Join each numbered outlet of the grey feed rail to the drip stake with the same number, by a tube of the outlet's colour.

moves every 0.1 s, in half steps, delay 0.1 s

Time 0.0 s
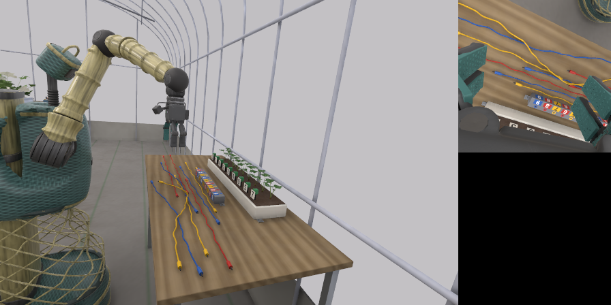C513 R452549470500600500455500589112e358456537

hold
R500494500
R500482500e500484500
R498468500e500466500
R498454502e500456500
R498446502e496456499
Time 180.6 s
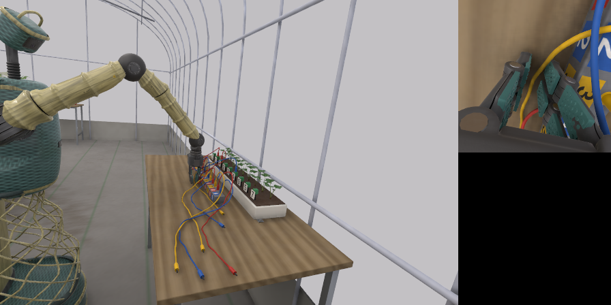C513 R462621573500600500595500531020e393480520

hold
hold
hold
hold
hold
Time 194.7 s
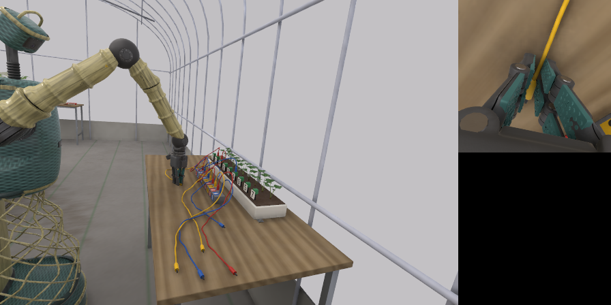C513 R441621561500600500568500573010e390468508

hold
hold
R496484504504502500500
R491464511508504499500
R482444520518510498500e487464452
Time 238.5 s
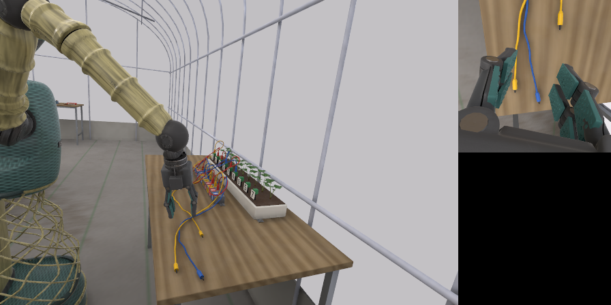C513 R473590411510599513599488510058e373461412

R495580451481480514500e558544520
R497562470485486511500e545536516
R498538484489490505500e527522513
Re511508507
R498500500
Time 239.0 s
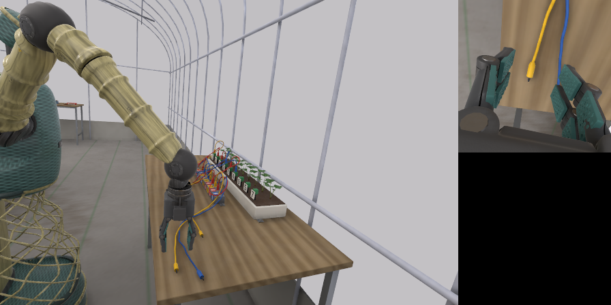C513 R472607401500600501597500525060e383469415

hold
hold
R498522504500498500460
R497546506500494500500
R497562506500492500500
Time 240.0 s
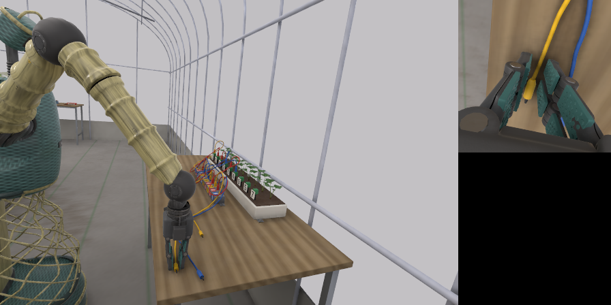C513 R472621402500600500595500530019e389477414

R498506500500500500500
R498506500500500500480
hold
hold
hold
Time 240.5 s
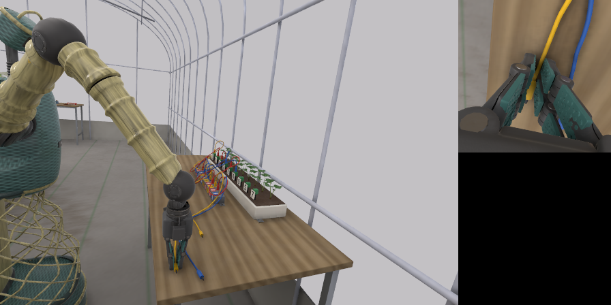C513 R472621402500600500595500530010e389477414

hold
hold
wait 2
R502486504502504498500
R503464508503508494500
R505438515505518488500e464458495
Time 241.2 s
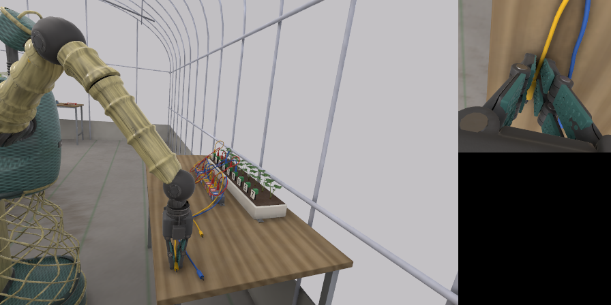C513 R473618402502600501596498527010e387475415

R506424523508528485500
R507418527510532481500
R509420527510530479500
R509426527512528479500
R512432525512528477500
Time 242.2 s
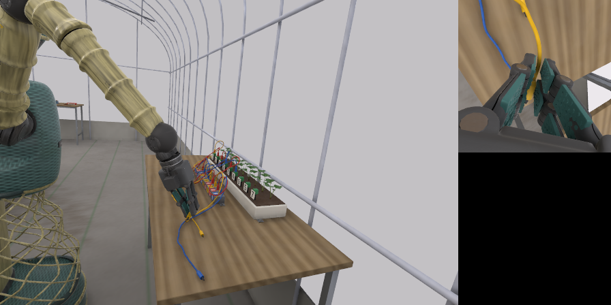C513 R481583419544589510588460473010e366452418

R538468566517520473500
R545476575519518472500
R546480581521518470500
R548484581523516472500
R548488581523514472500
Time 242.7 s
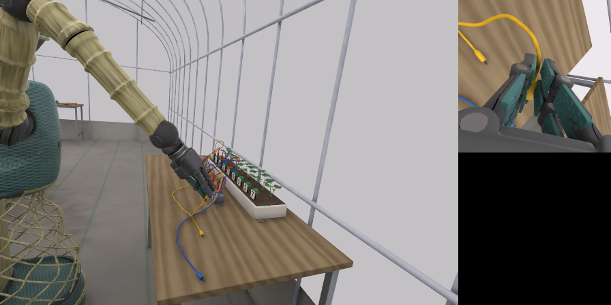C513 R492577439567573515569448450010e367453417

R548490581525512472500
R548488583529510473500e528562442
R546490581531508475500
R546490581531506475500
R547490579532504477500
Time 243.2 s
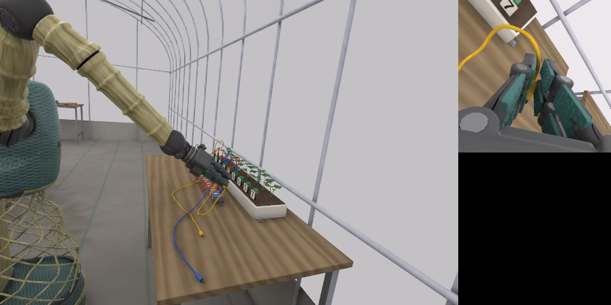C513 R505574461583551523551449431010e375468405

R547488577534504477500
R545490573534502479500e542614444
R543494571534502479500e544614460
R546498565536502481500e548602481
R548506559536502483500e550588501
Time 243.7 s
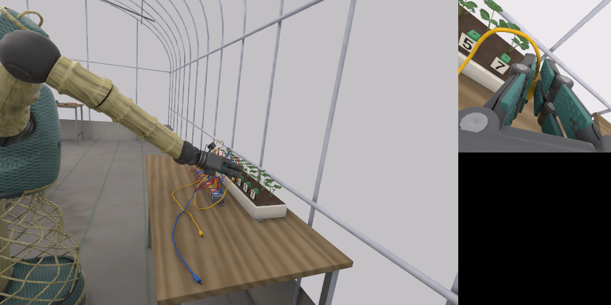C513 R518572480591527532540465415010e387494396

R551512551536500485500e549586509
R550518545535500487500e547594509
R551524537533502487500
R551528533533502489500
R545528529529502491500
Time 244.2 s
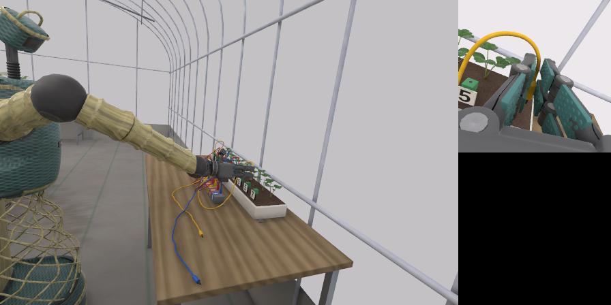C513 R532577492593507535536490407010e399516400

R534522521523502494500
R519514512515500495500
R508506505
hold
hold
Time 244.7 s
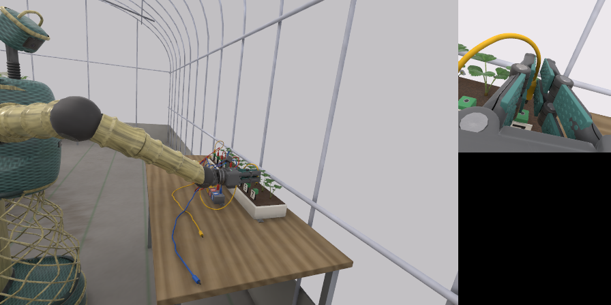C513 R537580495594500535535500406010e404524404

hold
hold
hold
hold
hold
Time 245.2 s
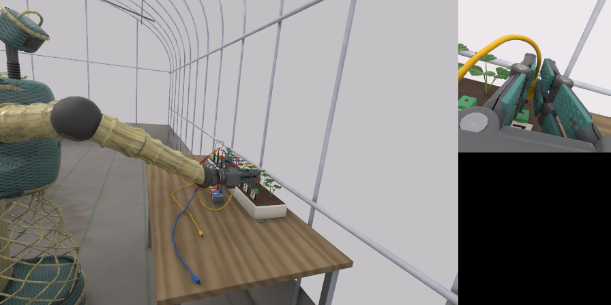C513 R537581495594500535535500406010e404524404

hold
hold
hold
hold
hold
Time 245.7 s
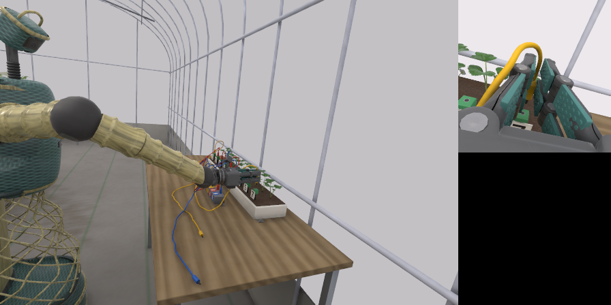C513 R537581495594500535535500406010e404524404

hold
hold
R498508500500500502500
R496516500
R496518500
R498514502
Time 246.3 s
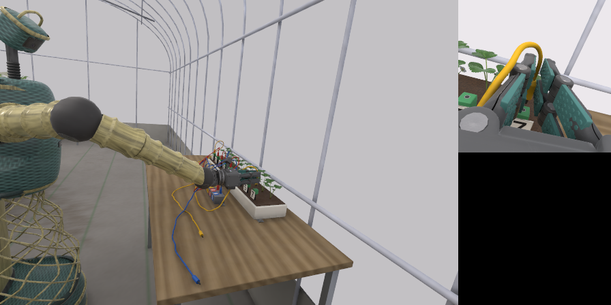C513 R536583495594501535535500406010e404525404

R502510502
R502508502500500502500
R502512502
R500516502500502502500
R500524502498500504500
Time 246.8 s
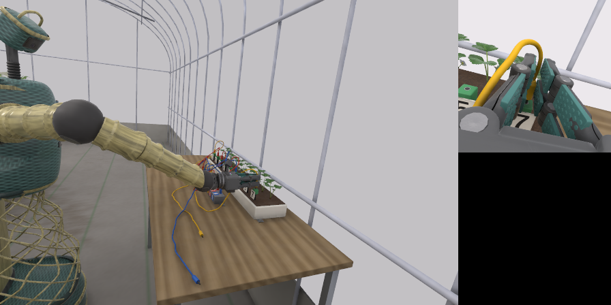C513 R537586495594501535535500406010e405526405

R502532502497500506500
R502536500
R502540502
R502540502497500508500
hold
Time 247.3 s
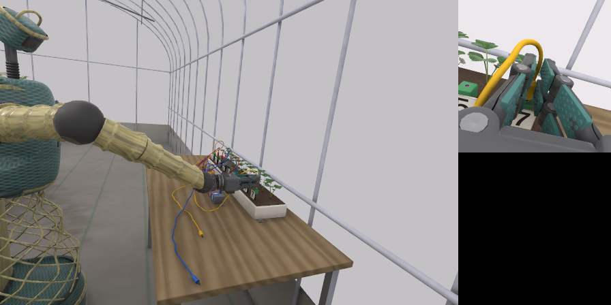C513 R537587495594500534534500406010e405527406

hold
R500524500499498506500
R500510500502498502500
R500500500502498500500
R498492502500500498500
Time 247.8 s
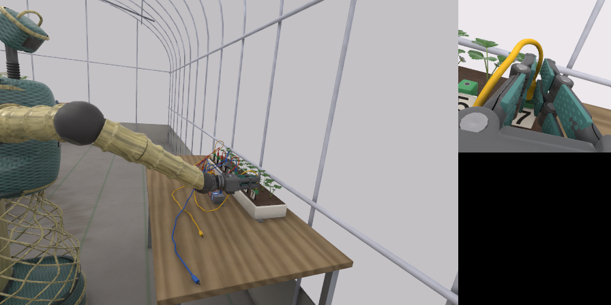C513 R537587495594501535535500406010e405527405

R498490502
hold
hold
R500492502500500500500
R500496502
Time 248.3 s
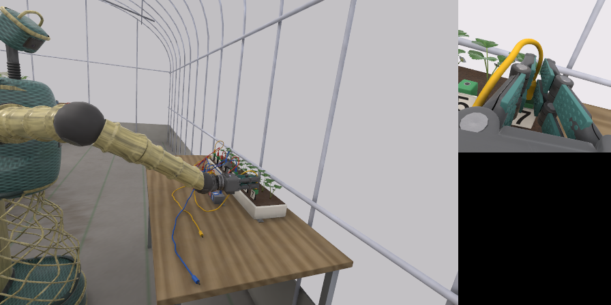C513 R537587495594501535535500406010e405527405

R500502502500500502500
R500510502
R500518502500500502500
R500524502
R502526502498500504500
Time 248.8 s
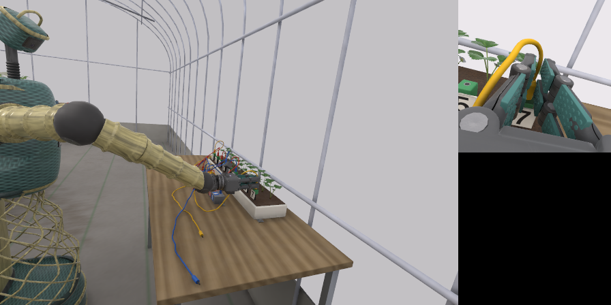C513 R537587495594501534534500406010e405527405

hold
hold
R502528500
R502530500
hold
R502532502
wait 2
R500520502500498504500e502496504
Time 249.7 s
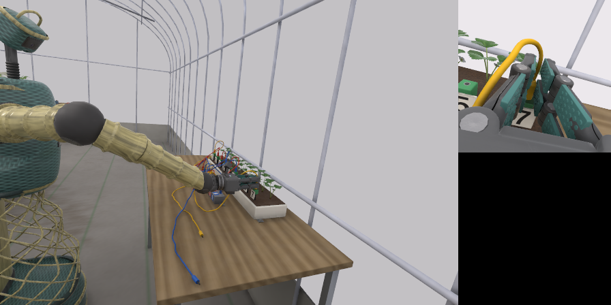C513 R537587495594501534534500406010e405527406

R500510500502498500500
R498502502
R498496502500500498500
R498494502
hold
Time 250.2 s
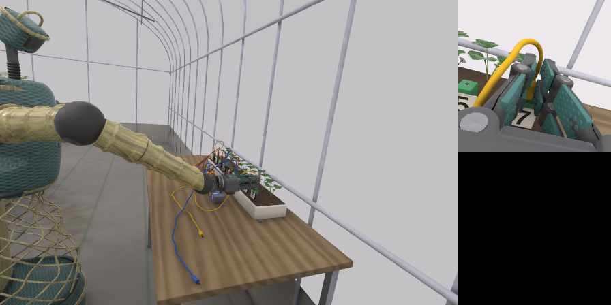C513 R537588495594500535535500406010e405527405

hold
R500502502500500502500
R502512502498500504500
R502520502498500504500
R502530502498500504500
R502536502497500506500
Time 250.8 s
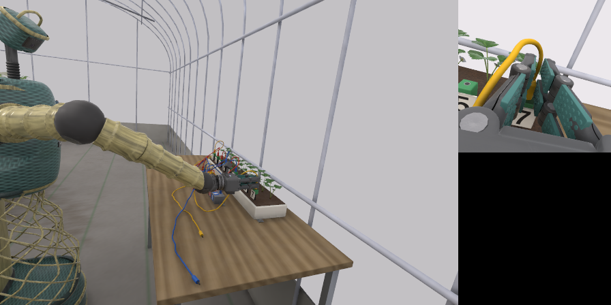C513 R537587495594501535535500406010e405527406

R502540500
R502542500
hold
hold
R502526500498500504500
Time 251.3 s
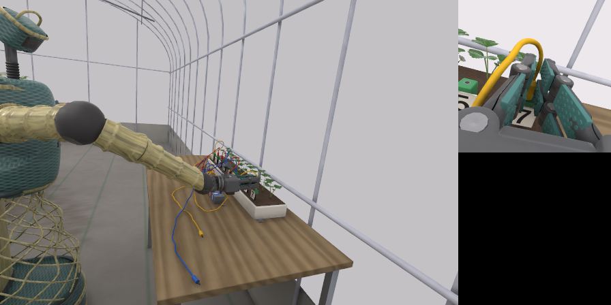C513 R537588495594501534534500406010e406527406

R500512500500500502500
R500504500500498500500
R500496500500498498500
R500494502
hold
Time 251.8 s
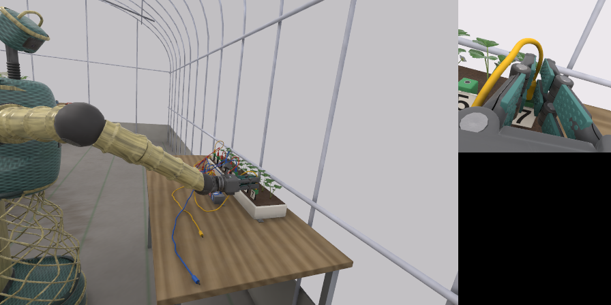C513 R537588495594500535535500406010e405527405

hold
R500494502500500498514
hold
hold
hold
R486498497
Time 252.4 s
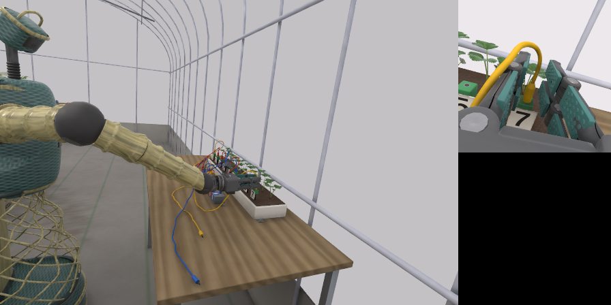C513 R537587495594499535535499406024e405527405

R467492489
R450478481496496502500
R440464480485488505500
R444454478477482508504
R450452477473476509500
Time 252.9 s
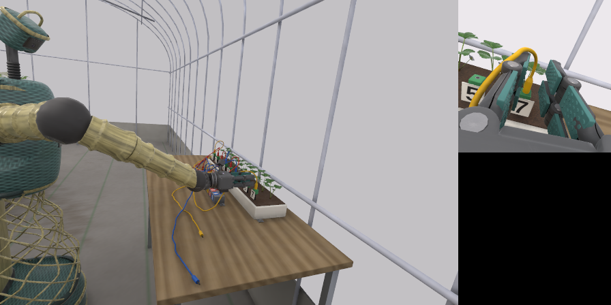C513 R526582490592504540540494408024e395522392

R457458470471474511506
R460466454469476511500
R464476440469476509503
R467484430471474511500
R471492425471474511500
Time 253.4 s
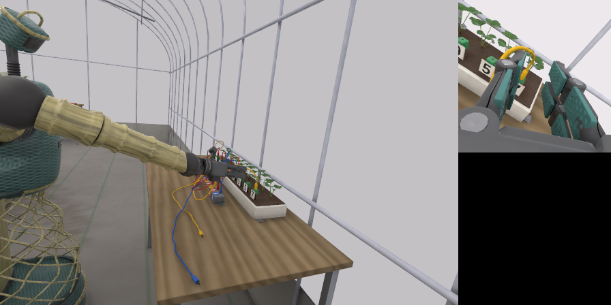C513 R515573479580525555560475424033e379515377

R473496425471476511500
R473502425471476511504e458512462
R473504425471476511500
R473510423469476511503
R474512421469476511500
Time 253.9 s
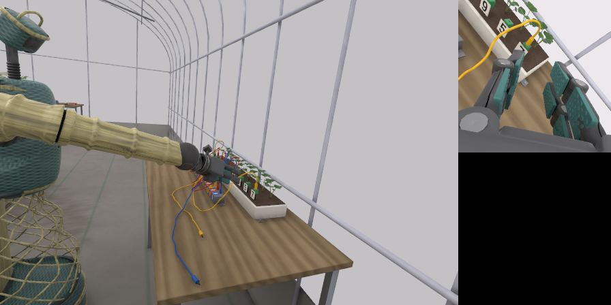C513 R508573459563547562577465447040e368518367

R474516421469476511500
R473516423469476511500e485512487
R475514423471476511505
R473516425471476511500
R473514425469476511500
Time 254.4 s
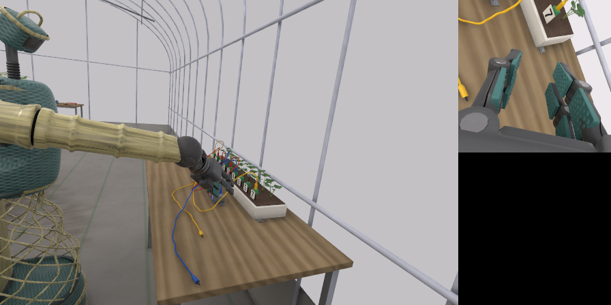C513 R501578437545568558589462476045e363520363

R473514427469476511500
R473512427469476511504
R473512429467476511500
R473514431467476509503e509486509
R472518435469476509500e509490509
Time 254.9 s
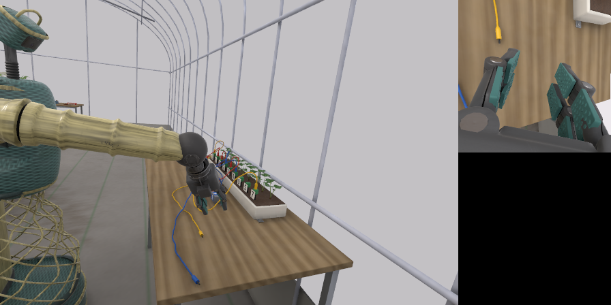C513 R495583416526585545594468507052e363516364

R472524439469476511500e515488513
R475530443467476511500e520488518
R477540450467476511504e526490521
R478548454469476511500e530492523
R482552460469476511503e535494528
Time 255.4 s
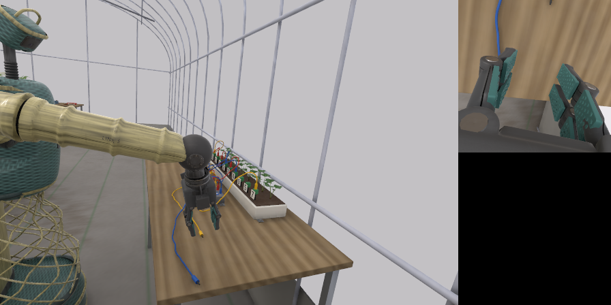C513 R489592400510597524592482535056e366511367

R483562464469478511500e539500530
R487560471471480507500
R490546479477484506500
R493528489487490505500
R496512498
